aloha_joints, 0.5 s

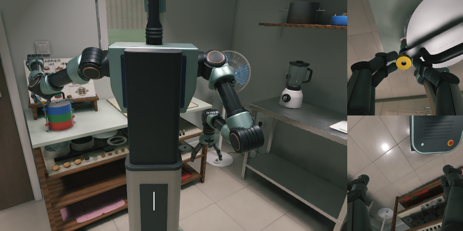R joints -50 17 139 11 -87 -77, 162 -267 794, 0 0 -100, 0 100 0, 126, tips 0 -75 146, 12 74 147, -12 74 147. L joints 35 56 61 45 -107 84, 470 651 995, 0 0 -100, 32 -95 0, 26, tips 0 22 146, 12 -21 146, -12 -21 147. Torso joints 742. Base. Camera -888 -12 1465, 92 -7 -38, -6 -100 3
[0.609, 0.977, 1.073, 0.788, -1.861, 1.469, 0.20, 0.000, 0.022, 0.146, 0.012, -0.021, 0.146, -0.012, -0.021, 0.147, -0.875, 0.298, 2.422, 0.190, -1.527, -1.348, 1.00, 0.000, -0.075, 0.146, 0.012, 0.074, 0.147, -0.012, 0.074, 0.147, 0.742, 0.000, 0.000, 0.000]

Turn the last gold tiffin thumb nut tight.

[0.598, 0.983, 1.082, 0.796, -1.854, 1.504, 0.15, 0.000, 0.018, 0.144, 0.012, -0.019, 0.146, -0.012, -0.018, 0.146, -0.876, 0.298, 2.422, 0.190, -1.527, -1.348, 1.00, 0.000, -0.075, 0.146, 0.012, 0.074, 0.147, -0.012, 0.074, 0.147, 0.742, 0.000, 0.000, 0.000]
